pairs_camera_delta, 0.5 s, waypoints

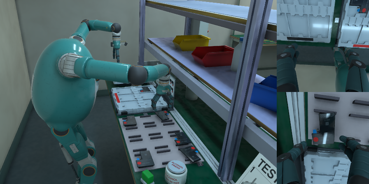R 145 89 1412, -1 92 40, -92 15 -36, 87, tips 0 -53 145, 12 52 147, -12 51 147. L -162 -244 1774, -2 91 41, 23 41 -88, 126, tips 0 76 146, 12 -74 147, -12 -74 147. Base. Camera 709, 1 -91 -40

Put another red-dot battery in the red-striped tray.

R: position x=-2 y=+34 z=+15 rotation rx=-0.2 ry=-0.8 rz=+0.3 grip=+1 thumb thumb_x=+0 thumb_y=+0 thumb_z=+0 index index_x=+0 index_y=+0 index_z=+0 middle middle_x=+0 middle_y=+1 middle_z=+0 | L: position x=+0 y=+0 z=+0 thumb thumb_x=+0 thumb_y=+0 thumb_z=+0 index index_x=+0 index_y=+0 index_z=+0 middle middle_x=+0 middle_y=+1 middle_z=+0 | base forward=+0 left=+0 turn_left=+0.0
